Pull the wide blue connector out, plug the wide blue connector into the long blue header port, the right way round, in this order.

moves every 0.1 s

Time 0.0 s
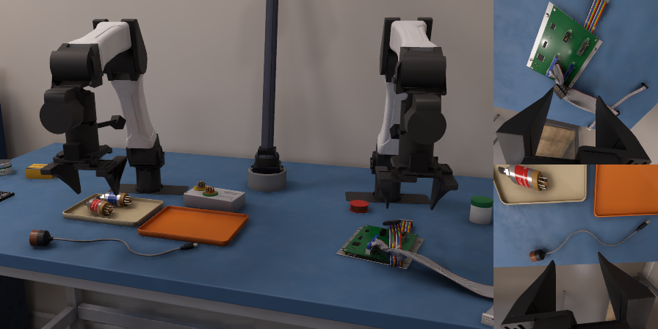C517 R425593507501600503599499488075 L572594489500600502599500488075

hold
L498500501498496499500
L496500502495489497500
L494500503493484496500
L492499503491482496500
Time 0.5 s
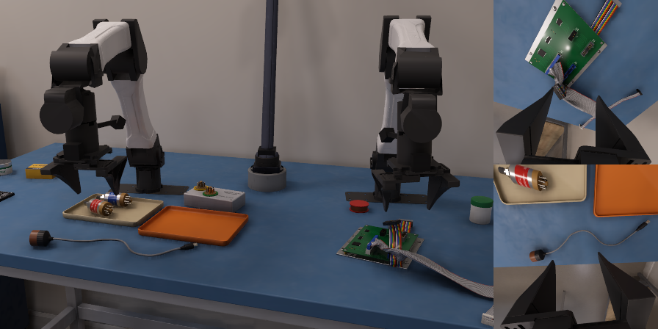C517 R425593507501600503599499488075 L571595490504600497600496503075

L491498503491482496500
L492498503491482496500
L492499504491482495500
L492500505491482495500
L492500505491482495500
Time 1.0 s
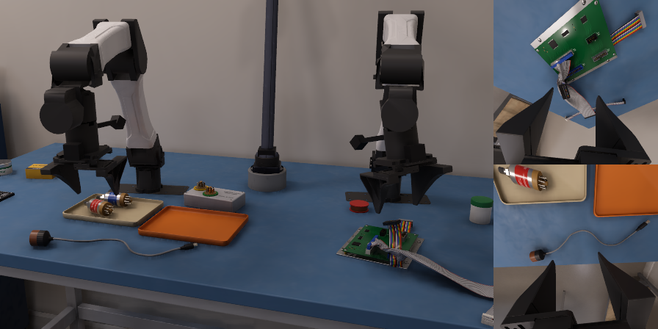C517 R425593507501600503599499488075 L567596491514598486594492534075

L492500504491482496500
L493501504491482496500
L493501504491482496500
L492502504491481495500
L491502504491481495500
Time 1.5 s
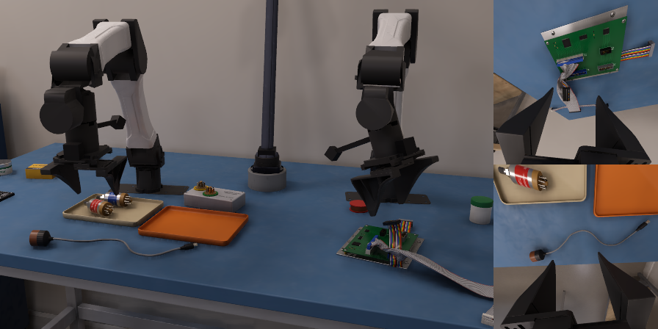C517 R425593507501600503599499488075 L563597493527594479578492563075

L492503504491482496500
L493503504491482496500
L493503504490482495500
L492503505491482495500
L494503506493484496500
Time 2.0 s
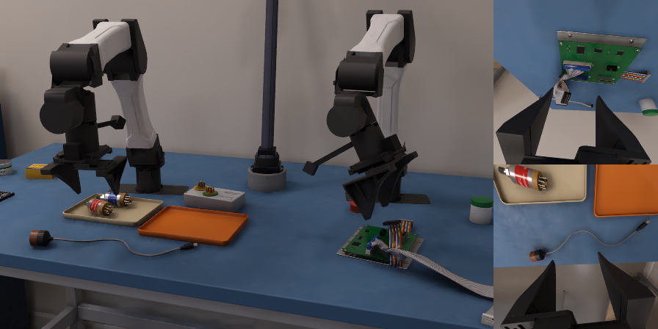C517 R425593507501600503599499488075 L559599495540589476555498584075

L496503505495488497500
L498504504497493497500
hold
hold
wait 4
L502519502503499499500
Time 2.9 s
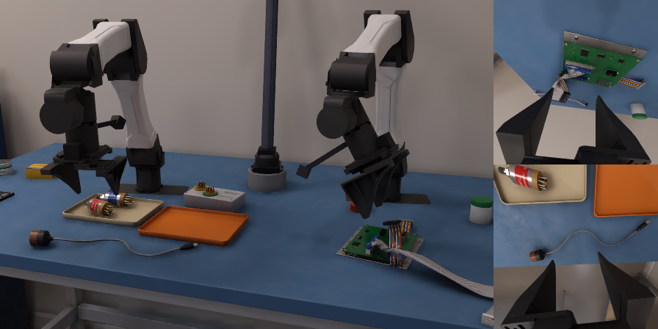C517 R425593507501600503599499488075 L558599495543587475547502588075

L503534501504499499500
L503539500505499500500
L504532498
L503522498
L502515500502500500500
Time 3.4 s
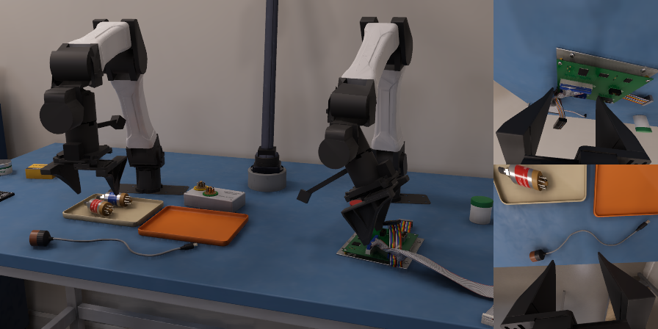C517 R425593507501600503599499488075 L559612494543588479546499589075

L502510501
L502507502
hold
hold
hold
L501505502502500500460
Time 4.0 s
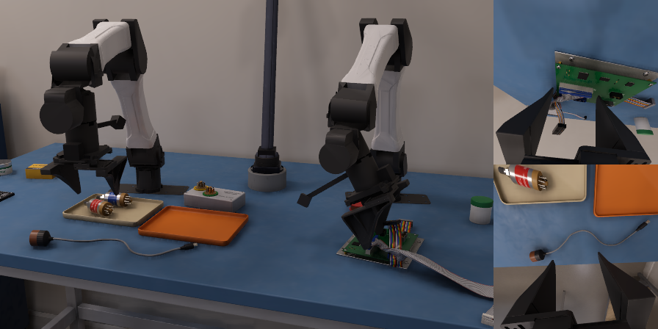C517 R425593507501600503599499488075 L559614494543588479546498589075

L501504502502500500460
L501504502502500500460
L502504502502500500490
L502504502502500500490
L502504502502500500490
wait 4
L502491497496500500500
L501480491491500501500
L499474486487500503500
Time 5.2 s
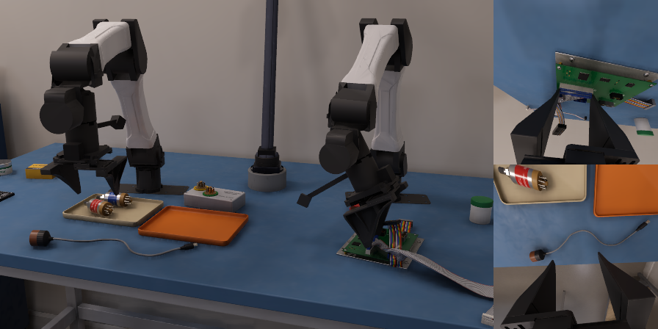C517 R425593507501600503599499488075 L559614494543588479546499589054

L499471482485499504500
L501472488490500501500
L504474495498501496500
L508475502504502493500
L512476507508502491500
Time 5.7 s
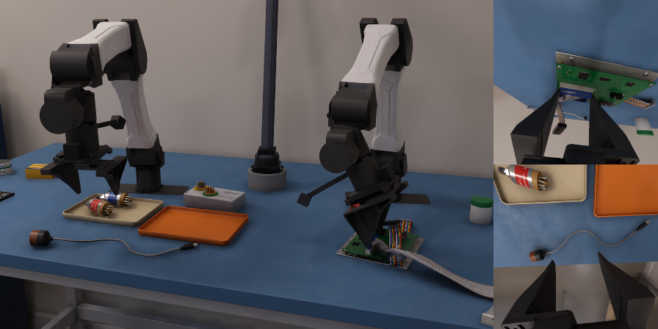C517 R425593507501600503599499488075 L559613495544588480547497588054

L512477508507502492500
L511477507503502494500
L507477501496501497500
L504476495491501500500
L505476493490500501500
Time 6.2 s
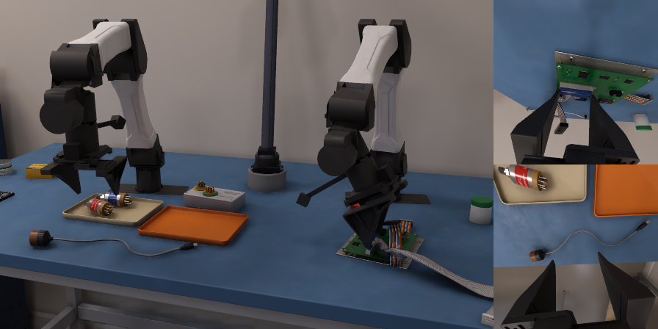C517 R425593507501600503599499488075 L559613494544588482546495588054

hold
L504476494
hold
L503476493492501499500
L501475488488500501500
L500474484485499503500
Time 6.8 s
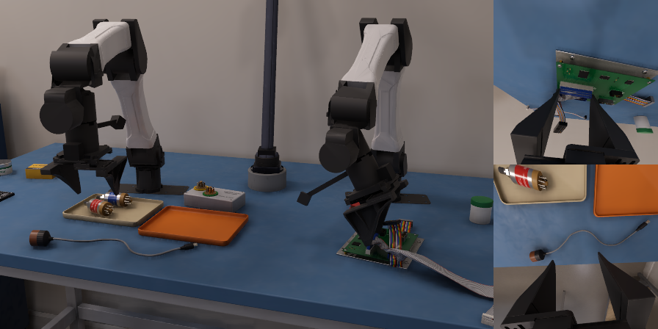C517 R425593507501600503599499488075 L559612494543588479547498589054

L498473482484499504500
L497473481485499503500
L500475487491500499500
L505480495499500496500
L511491511508501493500
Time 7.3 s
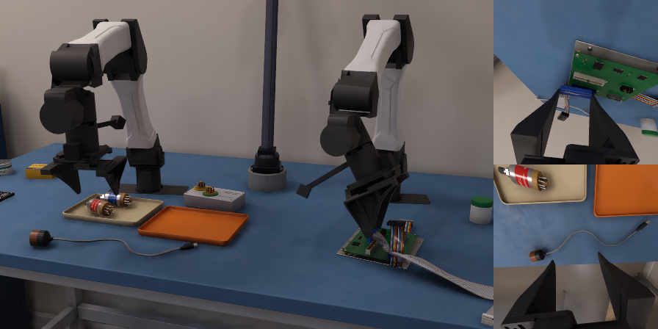C517 R425593507501600503599499488075 L559607490542586471546508588054

L510498516510502494500
L508502515509501495500
hold
hold
hold
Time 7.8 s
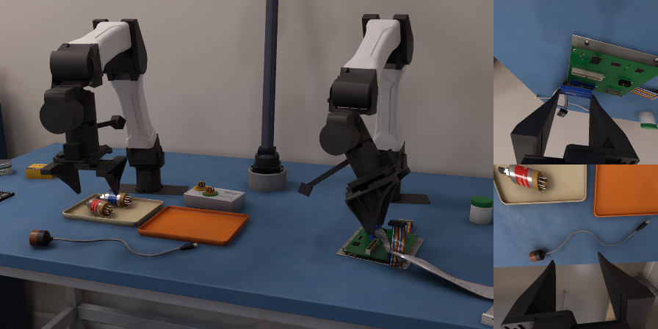C517 R425593507501600503599499488075 L559606491544586473547504588054

L507501514
hold
hold
hold
hold
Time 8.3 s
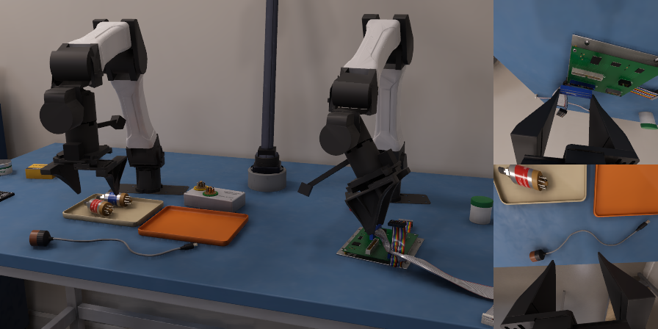C517 R425593507501600503599499488075 L559606491544586473547504588054

hold
hold
hold
hold
hold
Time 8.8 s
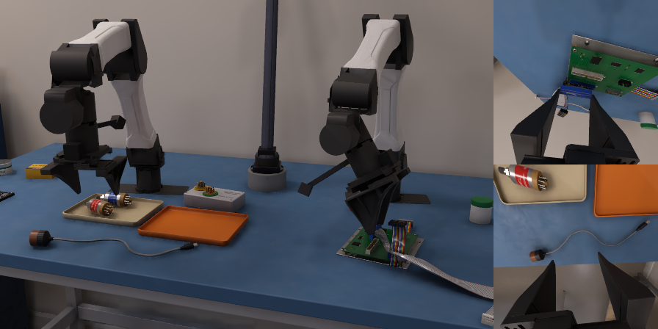C517 R425593507501600503599499488075 L559606491544586473547504588054

hold
hold
L511504513509501497500
L515507512510500498500
L517509511511500498500
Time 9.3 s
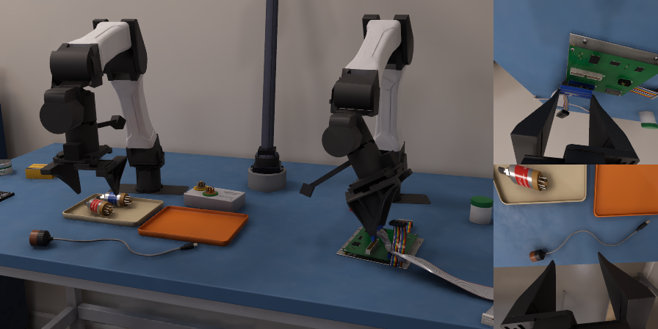C517 R425593507501600503599499488075 L561607491544587475547501588054

L517508510510500498500
L517508510509500497500
L515506509508499497500
L513505508
hold
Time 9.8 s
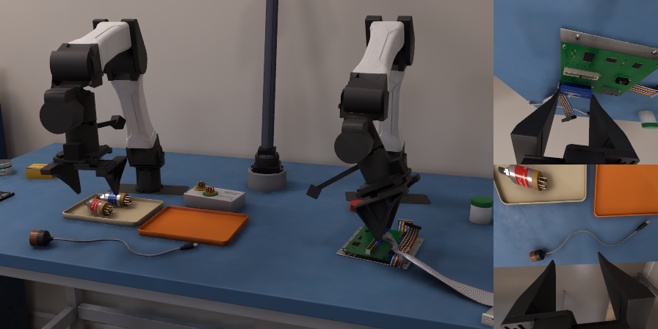C517 R425593507501600503599499488075 L563609491542589481547497588054

hold
hold
hold
L510502507
hold
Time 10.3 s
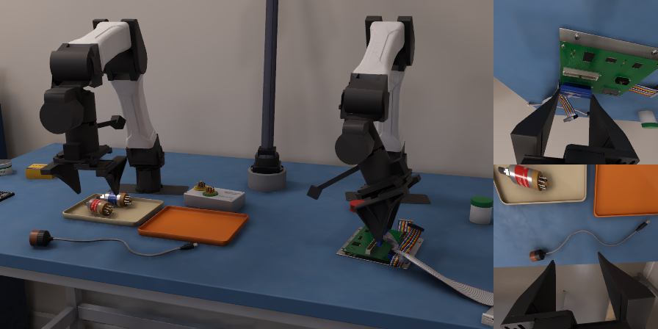C517 R425593507501600503599499488075 L563609491542589481547496588054

hold
hold
hold
hold
hold
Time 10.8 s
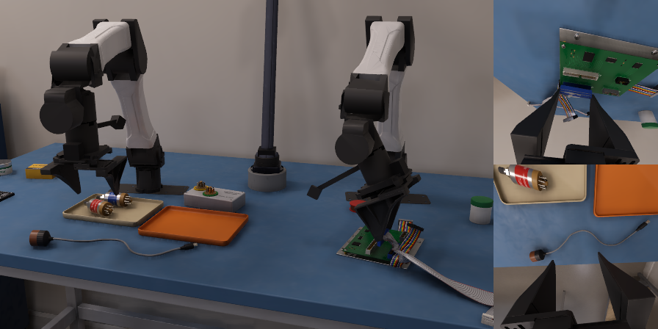C517 R425593507501600503599499488075 L563609491542589481547496588054

hold
L514501505503499497500
L518499503502499497500
L521498502501499497500
L520497502500499497500
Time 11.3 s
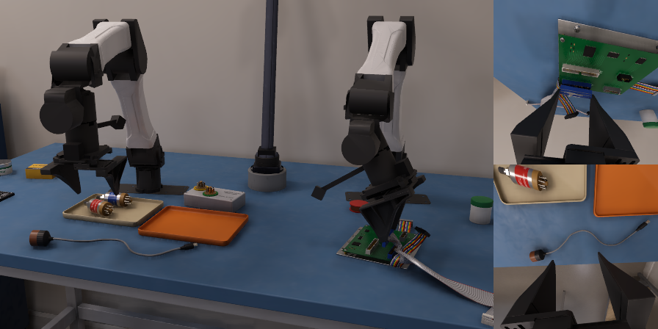C517 R425593507501600503599499488075 L566609490542589481547497588054

L517496502499499498500
L514497502
L512498503
hold
hold
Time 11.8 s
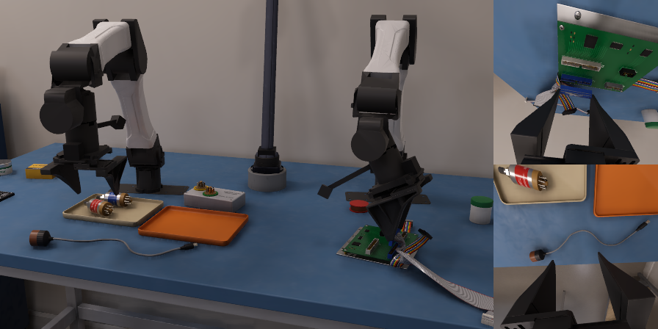C517 R425593507501600503599499488075 L568608490541589479547499588054

hold
hold
hold
hold
hold
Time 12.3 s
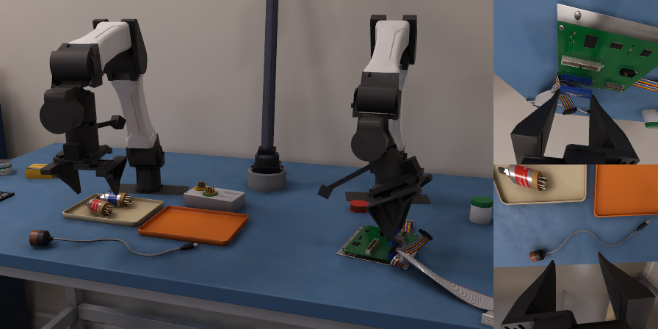C517 R425593507501600503599499488075 L568608490541589479547499588054

L510502504501499497500
L510504504500499497500
L510505504
L509503503
L509502503
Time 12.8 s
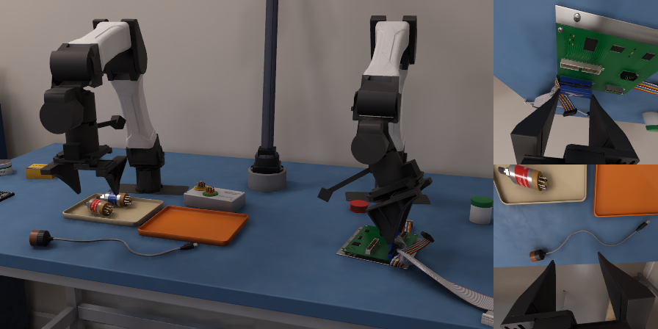C517 R425593507501600503599499488075 L568610490541589478547500588054

hold
hold
L509501503
hold
hold
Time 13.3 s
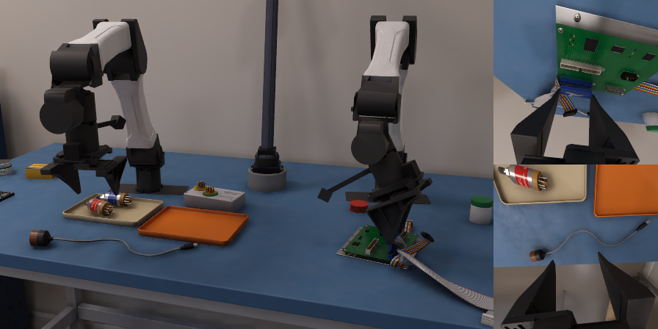C517 R425593507501600503599499488075 L568610490541589478547500588054

hold
hold
L509505503
L509508502502498496500
L509509502
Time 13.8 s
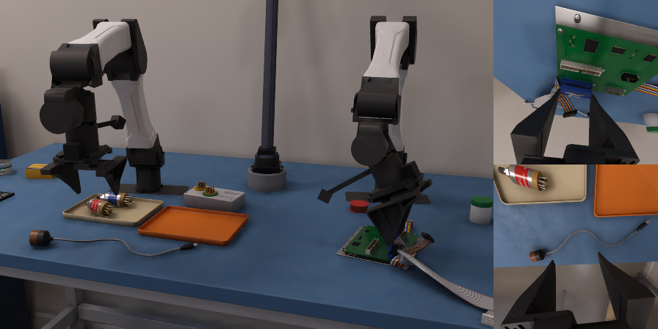C517 R425593507501600503599499488075 L568611490541589478547500588054

L509508502503498496500
hold
hold
hold
hold
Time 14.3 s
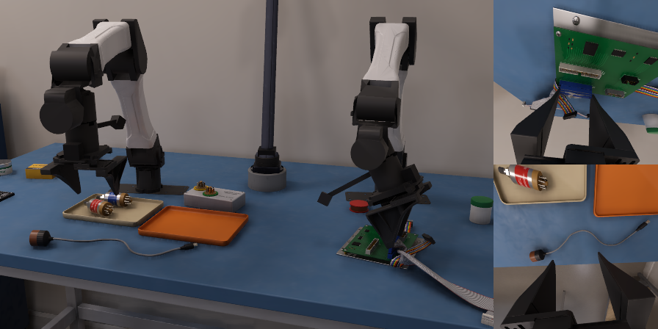C517 R425593507501600503599499488075 L568612490541589480547499588054

hold
L509503500501498497500
L508502498500498497500
hold
hold
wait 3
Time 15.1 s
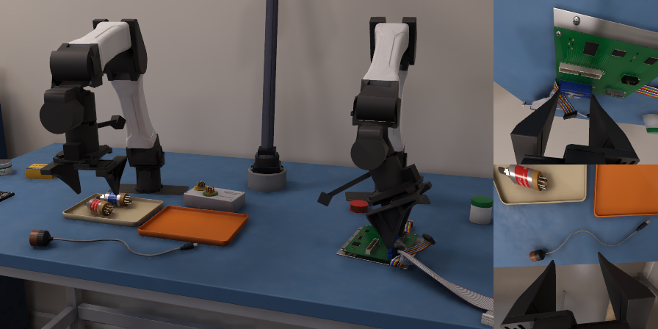C517 R425593507501600503599499488075 L568612490541589479547499588054

L508502497
L508502496499498497500
hold
hold
hold
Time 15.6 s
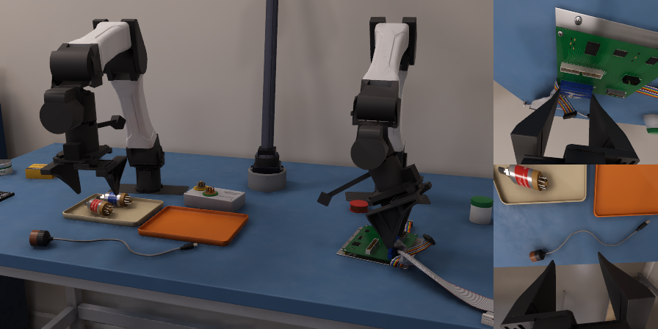C517 R425593507501600503599499488075 L568612489541589479547499588054

hold
hold
hold
hold
hold
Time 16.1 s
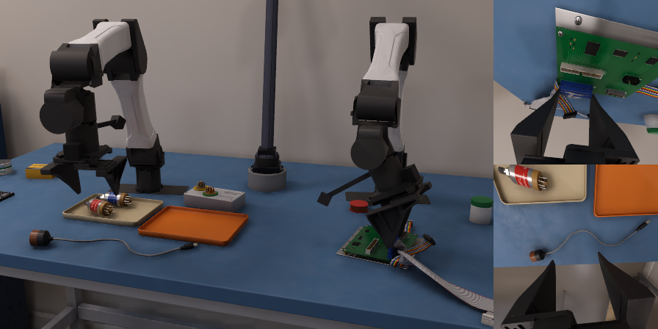C517 R425593507501600503599499488075 L568612489541589479547499588054

L508505499500498497500
L508508500501498497500
L508513505503498498500
L507519510506498498500
L506524516510498499500
L506529521513498499500
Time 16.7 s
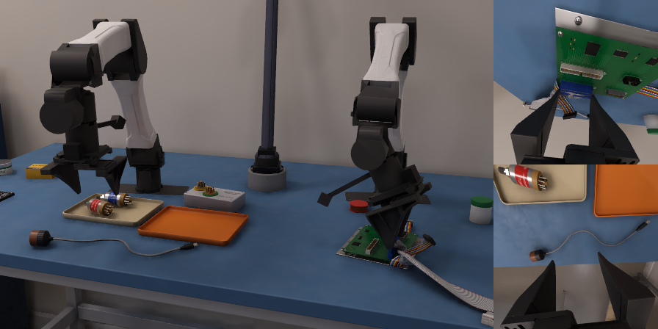C517 R425593507501600503599499488075 L568613489541589480546499589054

L506530522
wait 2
L505537531517499498500
L504544540521500498500
L503553553526500499500
L504562565532499500500
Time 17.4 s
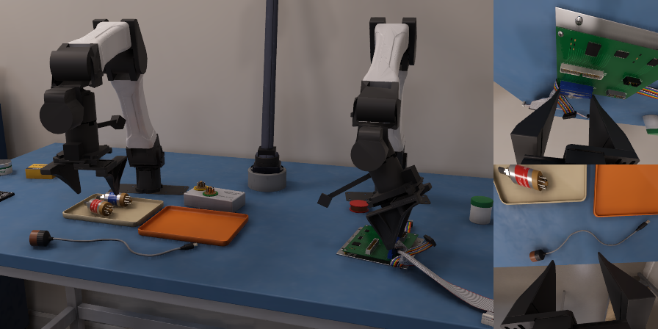C517 R425593507501600503599499488075 L568614491541589481547497588054

L504562569534499501500
L502562573536499501500
L502561575537499502500
L503561576
hold
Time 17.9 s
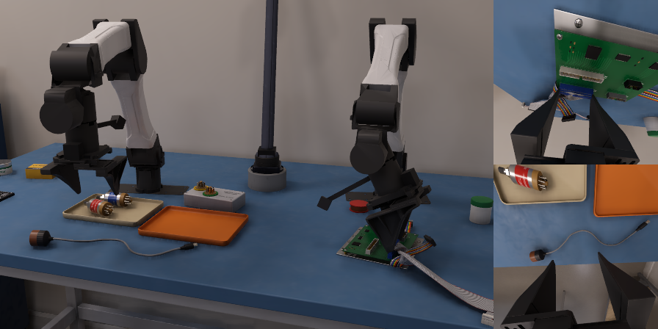C517 R425593507501600503599499488075 L568616491542589482546496589054

L502560575
L503553565532499501500
L503546554527499501500
L504538543522499500500
L504531533517500500500
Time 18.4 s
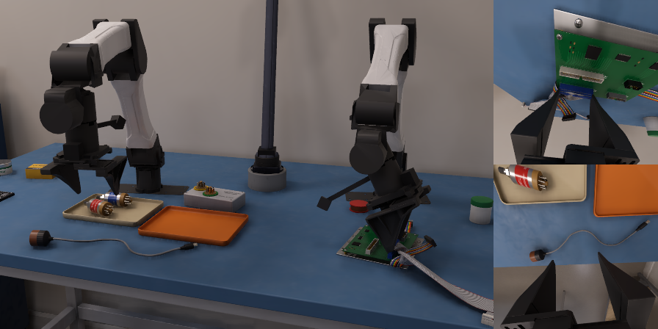C517 R425593507501600503599499488075 L568615491542589481546497589054

L505523524513500499500
L506518518510500498500
L506510510505500498500
L506501501501499497500
L507490492496499497500
L508481485492499496500
L508479484491499496500
L508480485
L507488491495499496500
L506496497499499497500
L506498498
L506498498
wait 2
L503498498500500499500
L501499499500500500511
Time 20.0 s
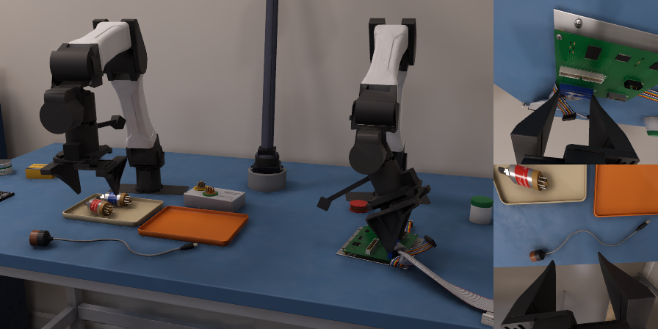C517 R425593507501600503599499488075 L568614489542588479546499589054

hold
hold
hold
L500498499
L497491501
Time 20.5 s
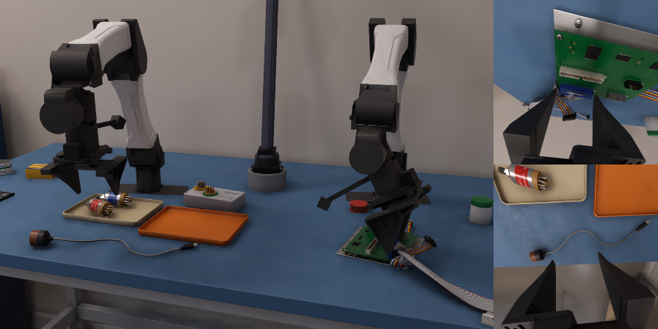C517 R425593507501600503599499488075 L568614489542588479546499589065

L494483503
L487472504
L482462505498500500510
L480456506
L482457507
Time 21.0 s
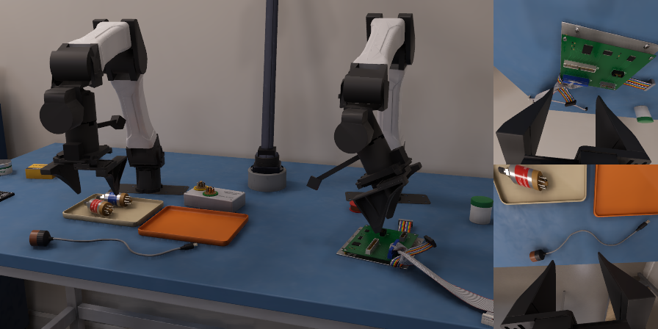C517 R425593507501600503599499488075 L562602492542588480546498589075

L485464507
L490473505
L494483503
hold
hold
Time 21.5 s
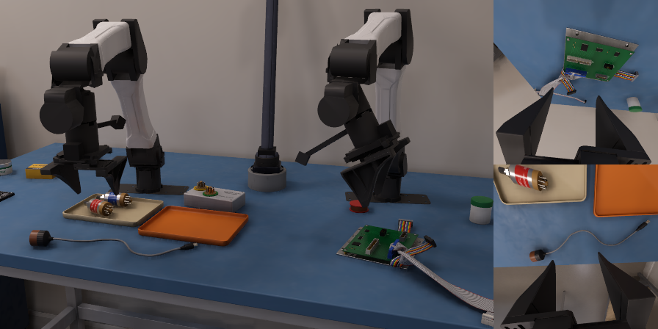C517 R425593507501600503599499488075 L558593495542588480546498589075

hold
hold
hold
hold
hold
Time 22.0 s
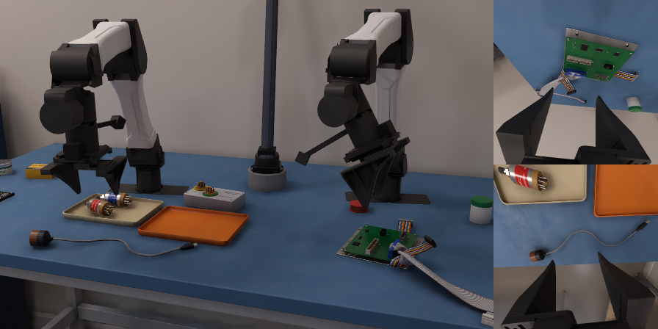C517 R425593507501600503599499488075 L558593495542588480546498589075

hold
hold
hold
hold
hold
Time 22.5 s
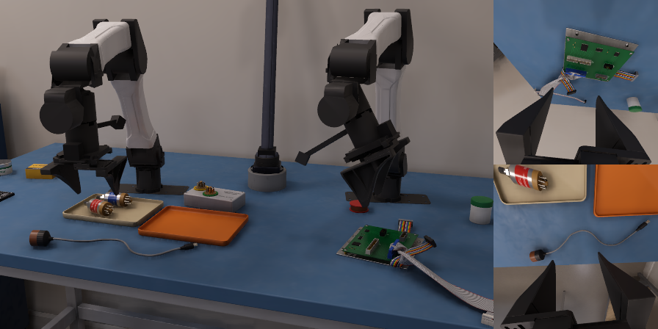C517 R425593507501600503599499488075 L558593495542588480546498589075

done
